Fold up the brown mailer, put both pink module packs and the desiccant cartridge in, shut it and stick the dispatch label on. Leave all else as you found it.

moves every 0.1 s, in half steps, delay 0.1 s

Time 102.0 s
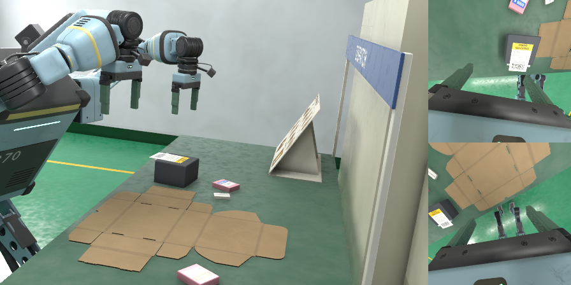C514 R443567579500600500452500412110e395547530 L480582682501600500452501412110e427542737

hold
R500496500 L500496500
R500484500e498486502 L500484500e500488502
R498470502e495470503 L498470500e500474502
R498458502e493458505 L498458502e498462502
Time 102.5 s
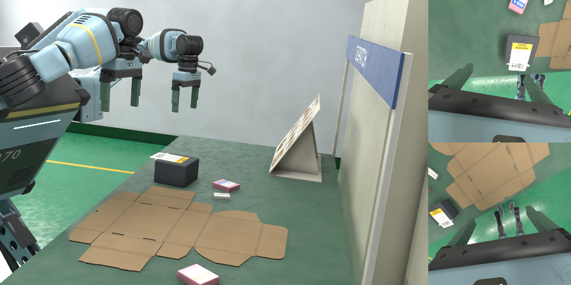C514 R443563579500600500452500412110e394543531 L480578682501600500452501412110e427539737

R498450500e492454509 L500450502500500500500e496454499
R500446500e494452509 L500446500e495452497
R500450500498500498500e494454509 L500452500e496454497
R500456500e494456507 L500458500e496458499
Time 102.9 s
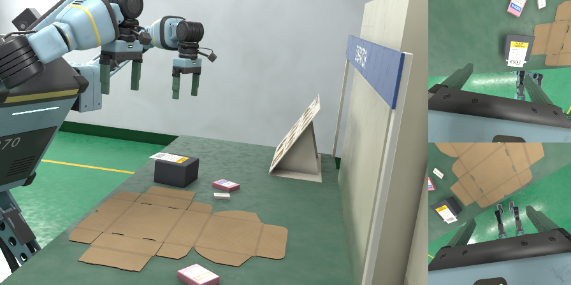C514 R443552579501600499452500412110e393533533 L479567682501600500452501412110e427529737

R500460500500500500500e495460505 L500460500e496458499
R500462500e495460505 L500460500500500498500e496458499
R500462500e495460505 L500460500e496458499
R500458502e494460507 L500460500e496458499
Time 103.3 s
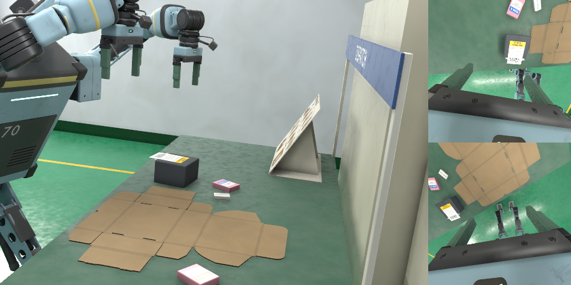C514 R443543579501600499452500412110e391524534 L479558682502600500452501412110e426520736

R500462500e495462505 L500462500e498458500
R500462500e495462505 L500462500e498458500
R502464498e495462505 L502464500e498456500
R502472498e496466501 L502472500e500458500
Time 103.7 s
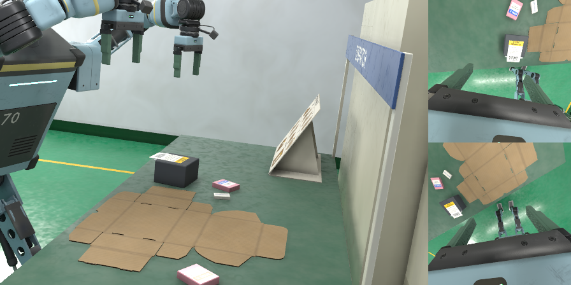C514 R443534579501600499452500412110e390515535 L479550682502600500452501412110e425510736

R502488498e496478497 L502488498500500502500e502472500
R502502498502500502500
hold
R500498500500500500500 L500498500
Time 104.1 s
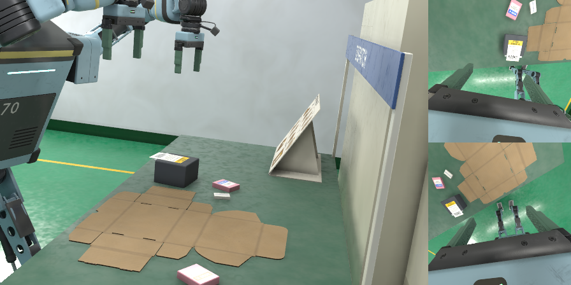C514 R444534579499600500452500412110e390513535 L480549682501600500452501412110e426507736

hold
hold
B501499502
B503494508
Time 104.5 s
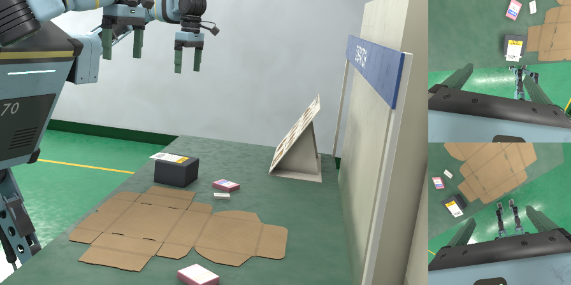C514 R443533579500600500453500412110e390513535 L480548682501600500452501412110e426507736

B506487516
B509481525
B513475533
B515471539
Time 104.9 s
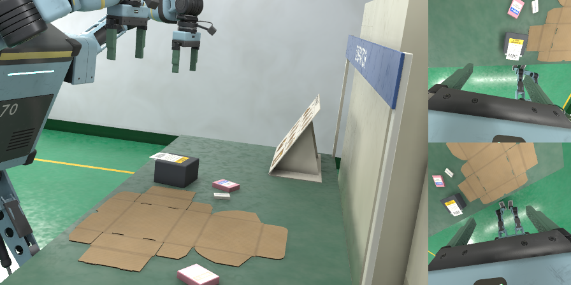C514 R447533578500600500459500409110e397513530 L475548684501600500458500409110e418507733

B516468542
B517467544
B517468543
B516471540
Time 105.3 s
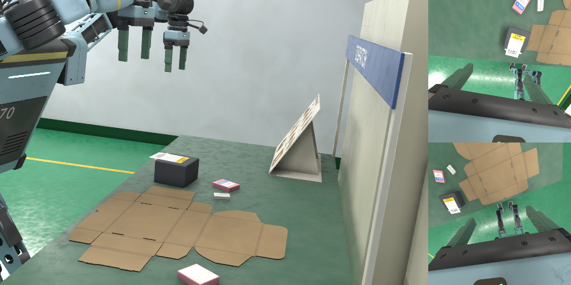C514 R453533576500600500471500404110e410513522 L467548685501600500471501404110e404507727

B514474535
B511479528
B507485520
B504492512
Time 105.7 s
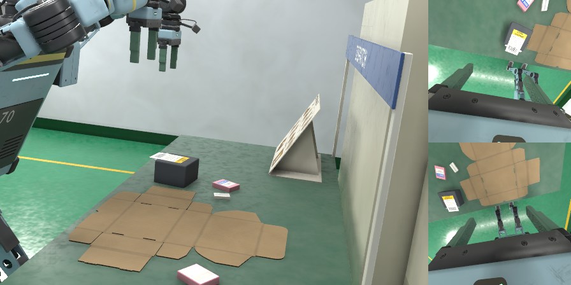C514 R457533575500600500480500402110e419513518 L462548685501600501479501402110e395507721

hold
hold
hold
hold
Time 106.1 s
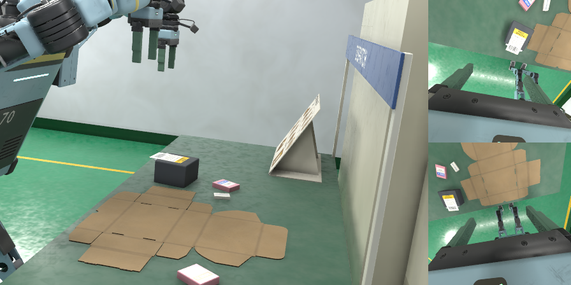C514 R458533576500600500481500402110e420513518 L462548686501600500480500402110e394507721

hold
L500500500
L499502504500498500500
L498504508498496500500
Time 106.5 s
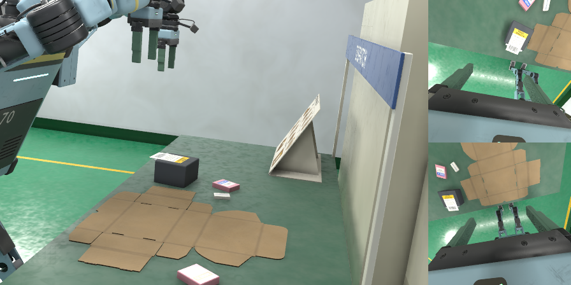C514 R458533576500600500481500402110e420513518 L462548686501600500480501402110e394507721

L497508514498494500500
L496512518496492499500
L496516522496490499500e485518515
L493520525496488499500e482522517
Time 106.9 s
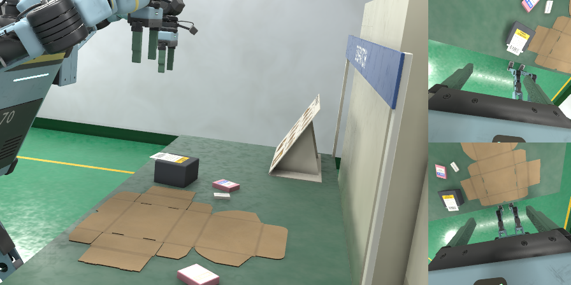C514 R458533576500600500481500402110e420513518 L461551690501600498486498401110e392510724

L492524527494486499500e483530521
L492530527492484498500e485538523
L495536525490484500500e485542523
L496542522490484500500
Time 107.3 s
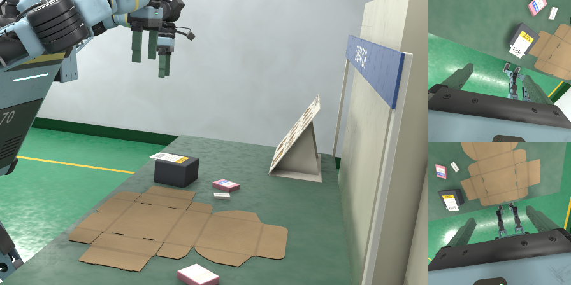C514 R458533576500600500481500402110e420513518 L459557695503600492498492400110e388519729

L497546516490484500500
L497552505489484502500
L501556496489486504500e503562517
L505558487487490503500e509570514
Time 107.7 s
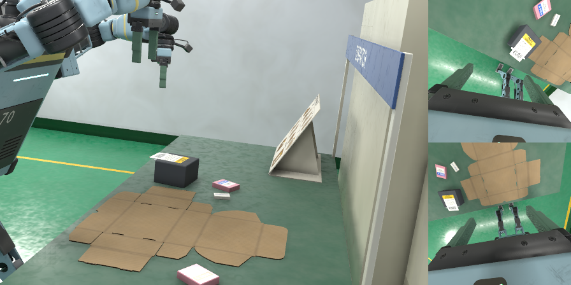C514 R457533576500600500481500402110e420513518 L459568697503599484510484402110e387531733

L509558475487492502500e514568509
L512556464489494502500e526570503
L514554452491496504500
L519550438491498502500e540564494
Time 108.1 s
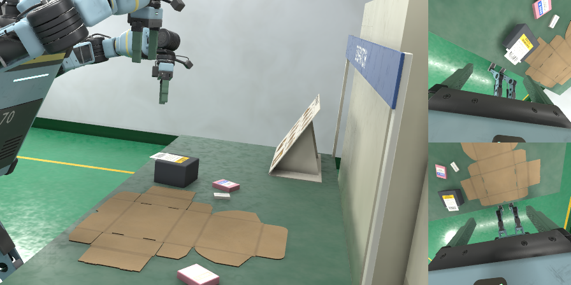C514 R458533576500600500481500402110e420513518 L462581690502597475515475404110e393547734

L521544429491502502500e546558487
L523538419494504501500e555548479
L522530413496506499500e561542472
L519522406498510498500e561530470
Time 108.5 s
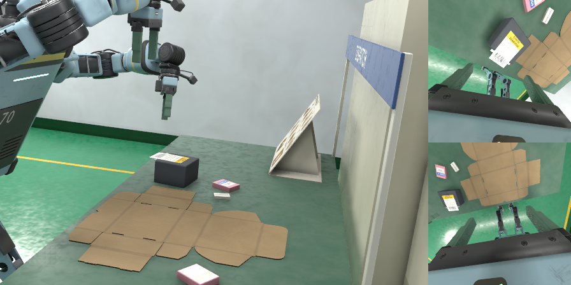C514 R458533576500600500481500402110e420513518 L467590673501596471513471405110e404558730

L517516406501510496500e564520464
L515508405503512495500e568512459
L513502407506512493500e566502456
L510498410508512489500e562494456
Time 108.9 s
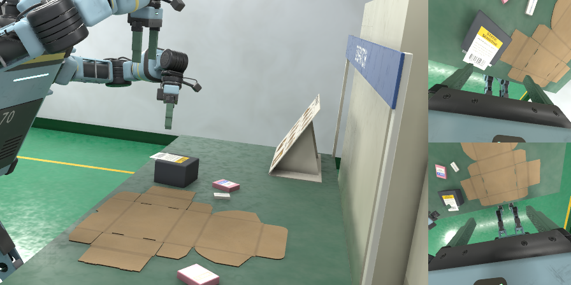C514 R458533576500600500481500402110e420513518 L470592652502596473504473404110e419561721

L505494415508512489500e558486455
L502490421511512488500e554480454
L502490429511512488500e550474453
L501490437511510488500e544470456
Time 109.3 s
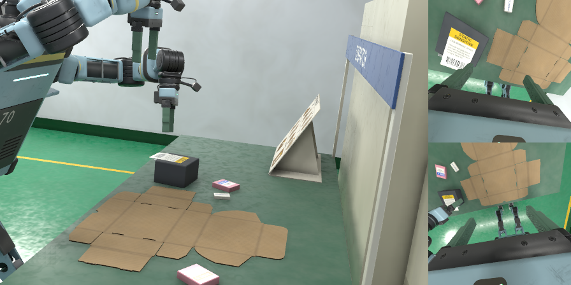C514 R458533576500600500481500402110e420513518 L471590635508598480493481402110e432557710

L499490445511510486500e537468459
L499488453511508486500e533468460
L498488459511506488500e528466463
L497490465511506488500e523468468
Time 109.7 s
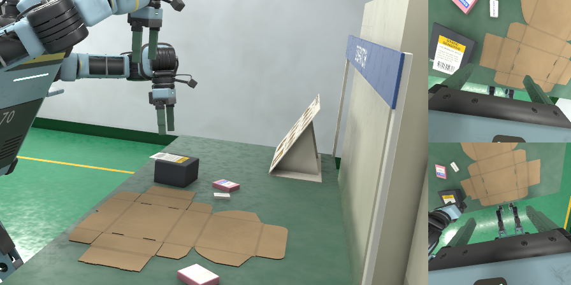C514 R458533576500600500481500402110e420513518 L471588624516598488486491401110e439550702

L500490471509506487500e519472469
L498494479508504491500e513474476
L499494484506504493500e510478480
L500494488506502493500e507482487
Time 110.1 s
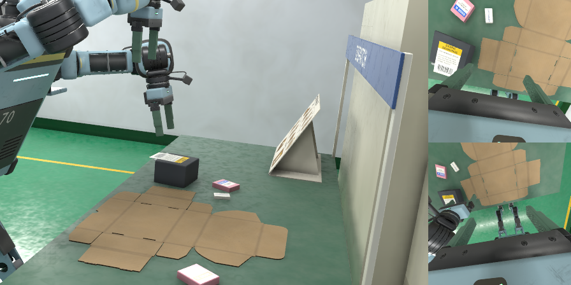C514 R458533576500600500481500402110e420513518 L471586619524597494482498402110e442544696

L500498492e504488493
L501496496500502498500e501494496
hold
hold
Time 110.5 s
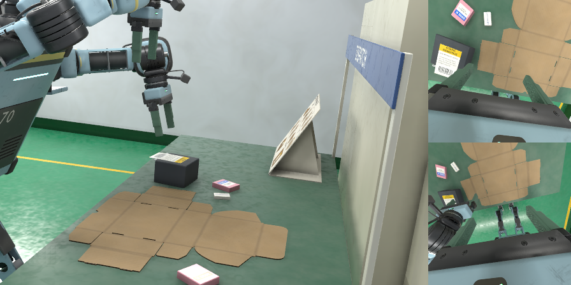C514 R458533576500600500481500402110e420513518 L471586617525597495481500402110e443542695

hold
hold
R503522495500500500490e500504488 L487514491502502500490
R508550489e497506473 L473530480502510502500
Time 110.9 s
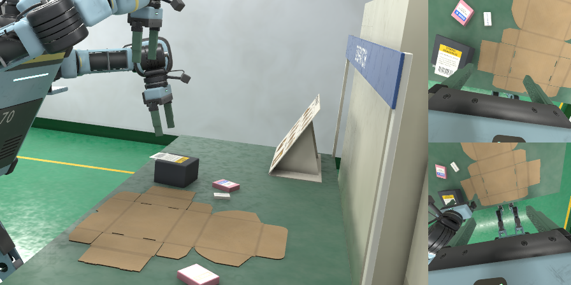C514 R458535576500600500481500402103e420513517 L470587617525597495480500402103e443543694

R516580483e493504462 L456546466505528505500
R521602478e493508456 L443558458511548508500
R522616474 L442562455514562511500
R522622472 L445560458514568511500
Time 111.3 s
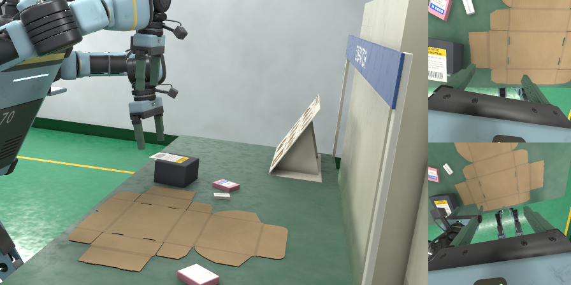C514 R462556571500600500481500402100e419517508 L459599609518598495450505414100e447547688

R524622474 L447556461514568511500
R522620474 L446556463514568511500e519518447
R522622474e509558475 L439562457514566511500
R522622474500498500500 L438566455512558511500
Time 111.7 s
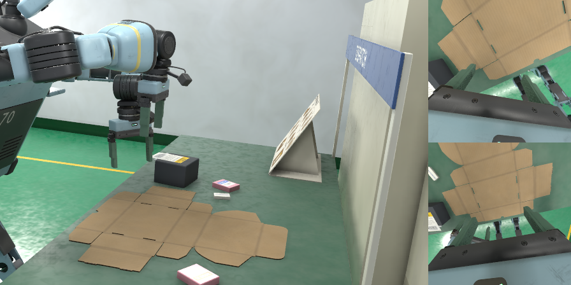C514 R467583565500600500481500402100e422531502 L447612599508600499413507451100e451553676

R522620474e508572483 L450568463509536508500
R524618474 L470568478504516503500
R524620474 L486572491
R519618477 L494572499
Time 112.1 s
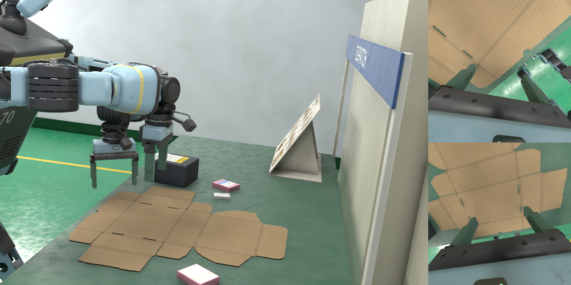C514 R471610560499600500482500402100e424546500 L439627594505600503406506467100e452562667

R513600484 L500554500
R506588491 L500538500
R503576496 L500528500
R500568500 L500524500
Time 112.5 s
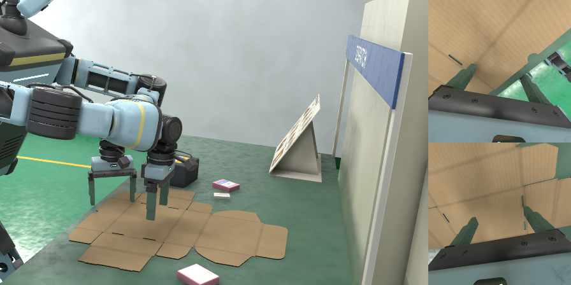C514 R473630557499600500482500402100e424557501 L439637594505600502406505467099e451567666

R500550502 L500516500
R502536500
R502528498
R500524498
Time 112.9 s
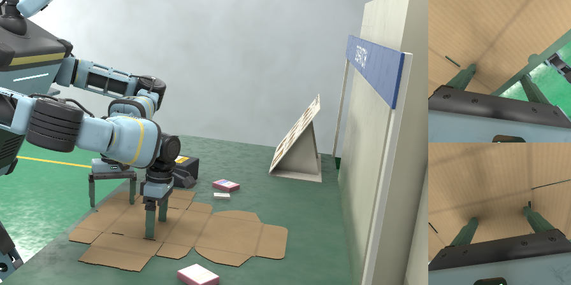C514 R473638558500600500482500402100e424562502 L439637594503600501406503467099e451568667

R500524498
hold
hold
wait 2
R500528498 L513508498
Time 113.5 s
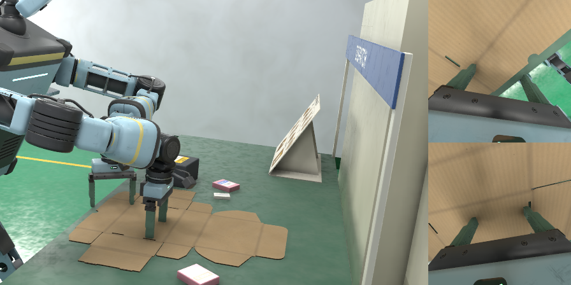C514 R473638558500600500482500402100e424562502 L439637594503600501406503467098e451568667

R500530498 L526502495
R500532498 L534502493
L534502495
L523498497
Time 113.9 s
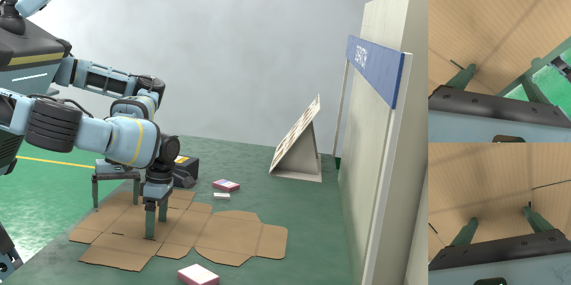C514 R473638558500600500482500402100e424562502 L443637593503600502405504468101e451567666

L517492497499496494500e503486496
L519476498498496489500
L521458496497494485500
L522444500494476478500
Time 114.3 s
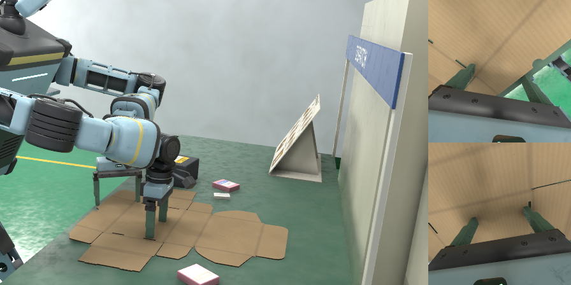C514 R473638558500600500482500402100e424562502 L443632593508600502406508467101e452564666

L524440505490456471500
L522450511485442472500
L526460511482436478500e498488510
L535478507486442489500
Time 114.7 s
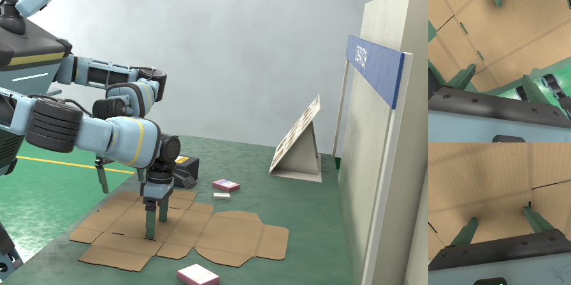C514 R473638558500600500482500402100e424562502 L448621595527596499429519432100e452560669

L547494499490456498500
L556508495495476505500
L559518490498492508500
L557528489502498511500
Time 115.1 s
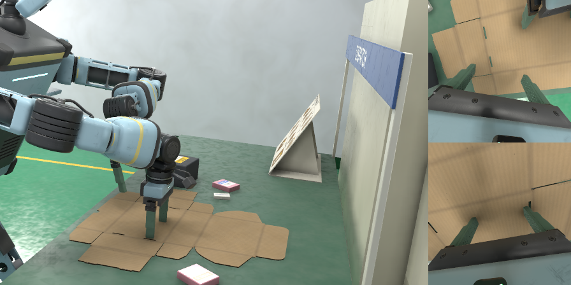C514 R473638558500600500482500402100e424562502 L459622594526597500445515418100e452561670

L549538490502500511500
L534544495503502507500
L519544498
L511528498500500500500e500504498
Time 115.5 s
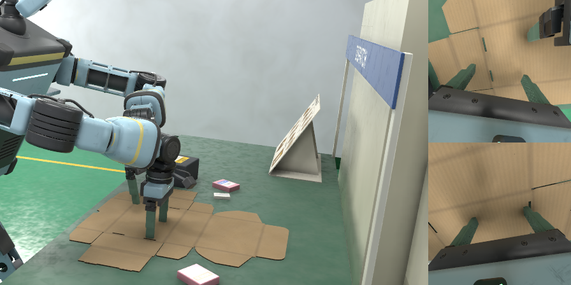C514 R473638558500600500482500402100e424562502 L466630593520598502444513418100e452565667

L504508499e500496500
L498482500e501490504
L489464502e502482509
L474456505499500496500e502478513
